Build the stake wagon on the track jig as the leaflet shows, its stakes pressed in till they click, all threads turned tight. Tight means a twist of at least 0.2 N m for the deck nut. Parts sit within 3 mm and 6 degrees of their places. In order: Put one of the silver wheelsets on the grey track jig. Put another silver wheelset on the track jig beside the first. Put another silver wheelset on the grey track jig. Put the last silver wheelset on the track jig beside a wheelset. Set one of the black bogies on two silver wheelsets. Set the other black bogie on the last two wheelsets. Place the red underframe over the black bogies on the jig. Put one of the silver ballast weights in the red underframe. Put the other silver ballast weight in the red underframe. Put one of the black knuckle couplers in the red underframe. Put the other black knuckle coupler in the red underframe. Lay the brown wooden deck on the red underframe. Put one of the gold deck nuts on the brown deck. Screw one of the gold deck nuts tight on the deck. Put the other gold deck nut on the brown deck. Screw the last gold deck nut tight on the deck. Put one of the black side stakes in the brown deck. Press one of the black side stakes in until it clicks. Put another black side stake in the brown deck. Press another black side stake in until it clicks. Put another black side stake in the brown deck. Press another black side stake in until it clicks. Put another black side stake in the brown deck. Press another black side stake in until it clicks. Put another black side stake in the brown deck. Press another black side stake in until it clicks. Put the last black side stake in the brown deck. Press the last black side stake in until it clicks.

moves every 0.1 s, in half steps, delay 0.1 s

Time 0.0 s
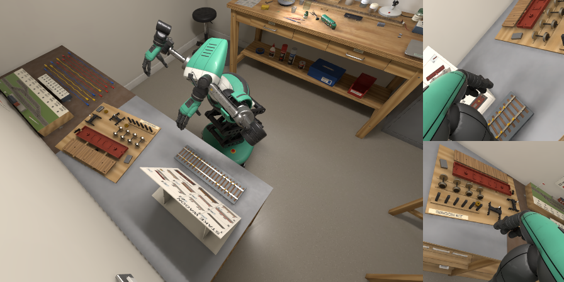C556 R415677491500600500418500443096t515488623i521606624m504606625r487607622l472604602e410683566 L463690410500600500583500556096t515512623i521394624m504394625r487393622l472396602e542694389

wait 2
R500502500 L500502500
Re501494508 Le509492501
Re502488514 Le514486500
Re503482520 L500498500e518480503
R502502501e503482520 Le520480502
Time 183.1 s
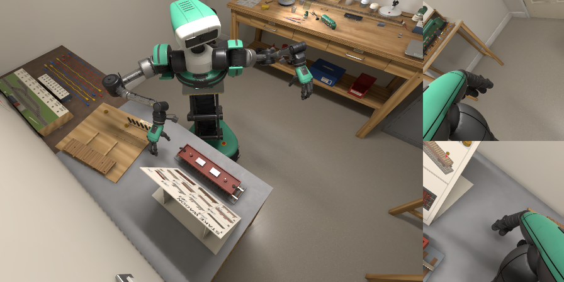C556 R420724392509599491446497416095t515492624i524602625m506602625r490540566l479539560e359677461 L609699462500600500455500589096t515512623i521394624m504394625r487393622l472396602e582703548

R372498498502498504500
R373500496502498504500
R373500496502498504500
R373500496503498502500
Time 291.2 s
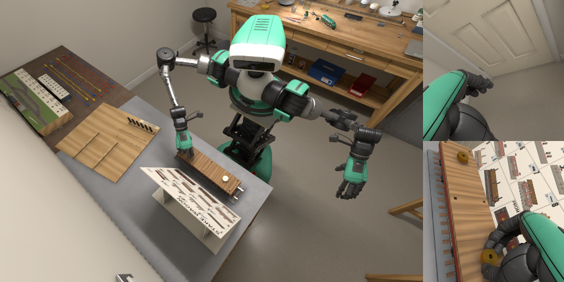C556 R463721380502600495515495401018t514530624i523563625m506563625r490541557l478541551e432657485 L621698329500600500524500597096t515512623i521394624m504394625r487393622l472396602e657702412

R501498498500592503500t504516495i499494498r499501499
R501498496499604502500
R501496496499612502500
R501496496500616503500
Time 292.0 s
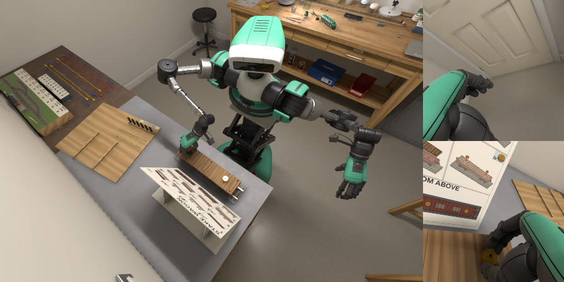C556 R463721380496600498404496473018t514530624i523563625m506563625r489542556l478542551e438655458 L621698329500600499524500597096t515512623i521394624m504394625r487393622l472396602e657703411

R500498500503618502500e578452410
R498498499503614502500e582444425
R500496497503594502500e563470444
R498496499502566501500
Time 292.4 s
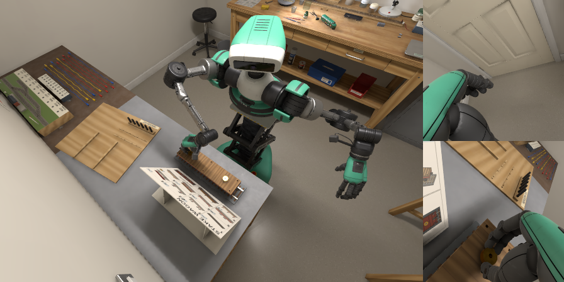C556 R463721380496600503413495549018t515530624i523563625m506563625r489542556l478542551e452647440 L622699329500600500524500597096t515512623i521394624m504394625r487393622l472396602e657703412

R499498502501536498500
hold
hold
R500498500
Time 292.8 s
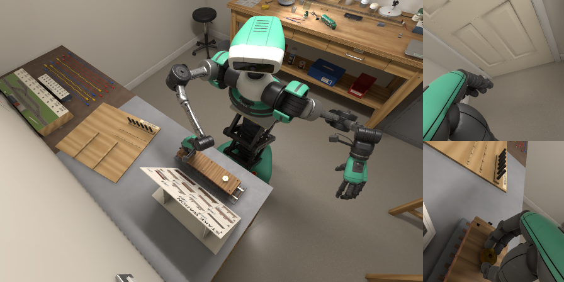C556 R463721380497600504426495567018t515530624i523563625m506563625r489542556l478542551e456648436 L621698329500600500524500597096t515512623i521394624m504394625r487393622l472396602e657703411

hold
R500498500500498500500t501508498i499496499m500496499
R501498498500496500500t500499500i500499500m500499500
R501498498500484500500i500501500m500501500
R501498498500466500500t500499500i500502500m500502500
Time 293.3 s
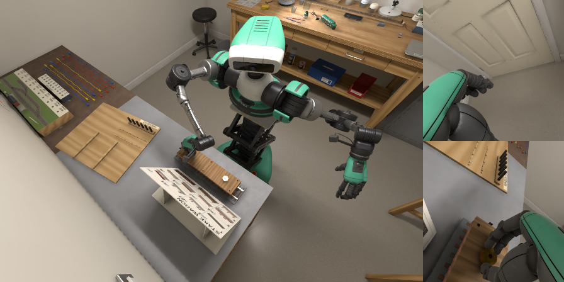C556 R463721380497600504425495566020t515529624i524564625m506563625r489542556l478542551e456648435 L621698329500600500524500597096t515512623i521394624m504394625r487393622l472396602e657703411

R501498498500440500500t500498500i500502500
R502498501500410500500i500502500m500502500e480468542
R502498504500392500500m500501499
R502498504498384499500i500500499e458470581
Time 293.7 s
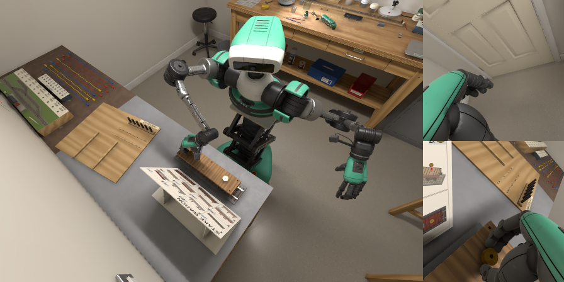C556 R463721380495600502403495524025t515527624i524567625m506567626r489542556l478542551e453644440 L621699328500600500524500597096t515512623i521394624m504394625r487393622l472396602e657703411

R502500504498384499500i500499500
R500498503498384499500e449494604
R499500504498384499500
R500500503498384499500m500499500e453520616
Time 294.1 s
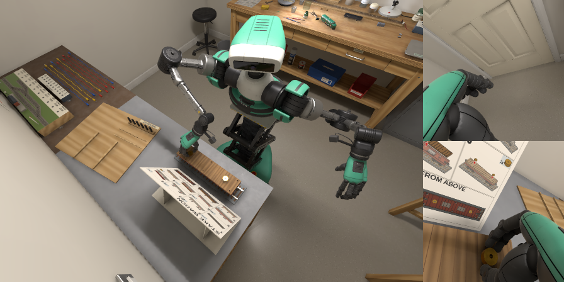C556 R463721380496600498415495447025t515527624i524566625m506567625r489542556l478542551e444640458 L621699329500600500524500597096t515512623i521394624m504394625r487393622l472396602e657703412

R499500504498388499500m500500501r500500501
R498498503498396499500m500499500e474528589
R498500503498406499500m500499500
R497500500500416497500m500499499
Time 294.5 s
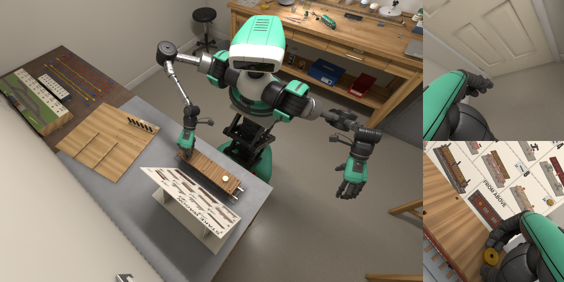C556 R463721381498600496467496406025t515527624i524566625m506568626r490542557l478542551e436645478 L621698329500600500524500597096t515512623i521394624m504394625r487393622l472396602e657703412

R496500499500426497500e485538528
R494500498500430497500e480562515
R496502499498428499500e474586509
R496502499500422500500t500499500i500501500m500501500r500500502l500499501e479592495
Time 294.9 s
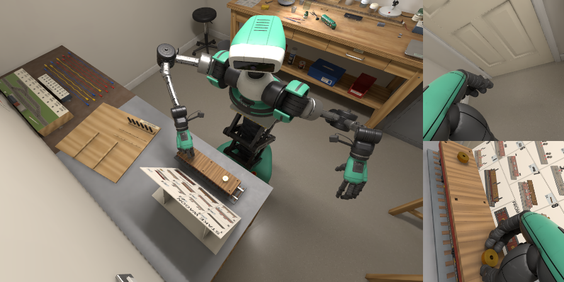C556 R463721380501600496526496404025t515527624i524566625m506567625r490542557l478542551e433652484 L622699329500600500524500597096t515512623i521394624m504394625r487393622l472396602e657703412

R494502501501416498500r500500504l501498505e486588475
R496500499501404498500i500502500l500499504
R498502499501392498500r500500504
R500502497501384498500r500500502l500500502
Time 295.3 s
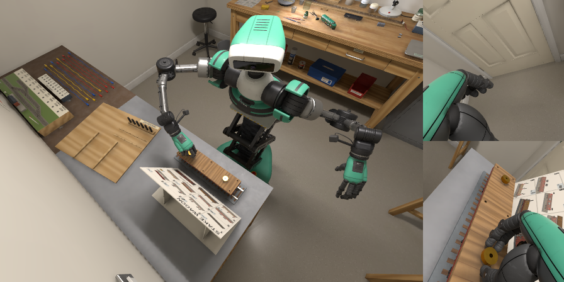C556 R463721381504600497577495436027t515526624i524568625m506568625r490542561l478540555e430668480 L621698329500600500524500597096t515512623i521394624m504394625r487393622l472396602e657703412

R500502497501382498500r500500502
R502500497501382498500r500500502e537508382
R502500497501386498500l501500502e547492381
R501498498502404501500r500499501
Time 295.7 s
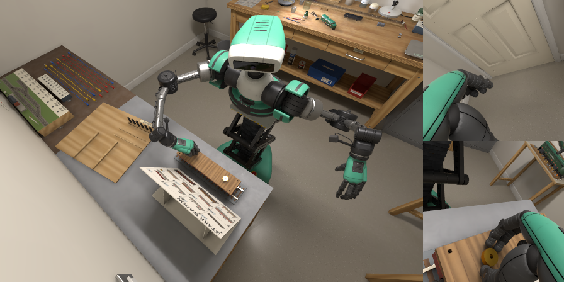C556 R463721380506600500600494501027t515526624i524568625m506568625r490542564l478540557e435673459 L621699329500600500524500597096t515512623i521394624m504394625r487393622l472396602e657703412

R501498498500430503500r500499501
R500498500502460504500l500500501
Rr500499501l500499501
hold
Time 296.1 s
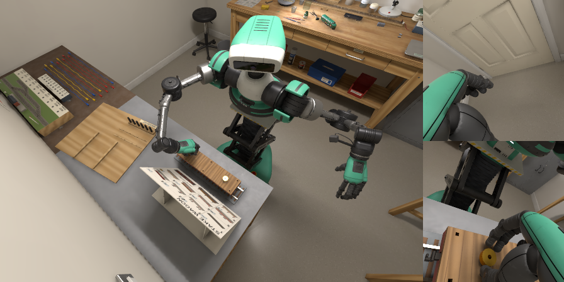C556 R463721380506600503586493550027t515526624i524568625m506568625r490541565l479540559e442672445 L622699329500600500524500597096t515512623i521394624m504394625r487393622l472396602e657703412

hold
R500500500
R500500500500500500500
Rt500501500i500499500m500499500
Rt500504500i500496500m500496500
R499500502500502500500e499492502
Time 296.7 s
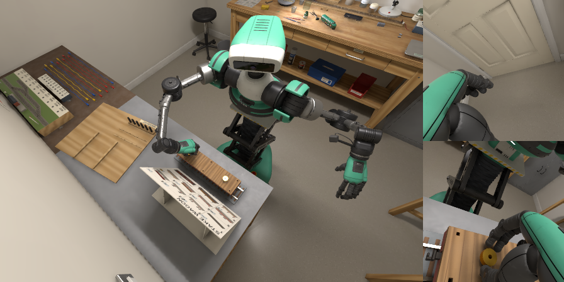C556 R463721380505600503586494551026t515526624i524568625m506567625r490540566l478539559e442672444 L621699329500600500524500597096t515512623i521394624m504394625r487393622l472396602e657703412

R500500500500506500500t500499500i500496500m500497500
R500500500499510502500t501503499i500500499m500501500
R500500500499524502500t502510498i499498499m500498499r500500497l501501498
R499500502500542500500t502517495i499495498m500495497
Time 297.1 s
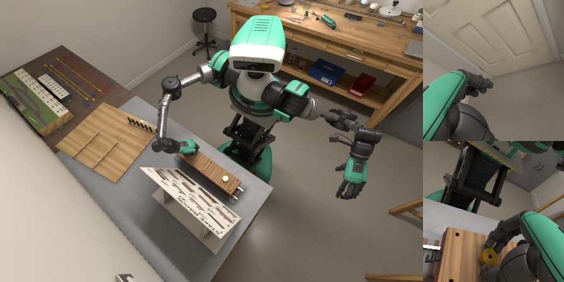C556 R463721380505600503588494548022t515527624i524564625m506565625r490540566l478539559e442671445 L621699329500600500524500597096t515512623i521394624m504394625r487393622l472396602e657703412

R500500503498572499500t501515496i499494499m500494498r500500497l501501497e465500568
R500500503498598499500i499492498m500493498r500500497
R502498504497612500500m500494498l500500498e458492612
R502498501498616499500t502514496m500493498r500500497l500500498
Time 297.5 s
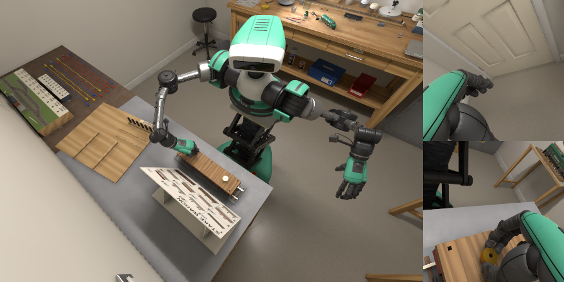C556 R463721380505600501600495505018t514531623i523564625m506564624r490540562l479540556e435671457 L621698328500600500524500597096t515512623i521394624m504394625r487393622l472396602e657702412

R502498501498618499500t503514496l500500498e479478607
R502498501498616499500r500501497l500501498
R503498500497604500500e498458577
R503498500497590500500r500501498l500501498
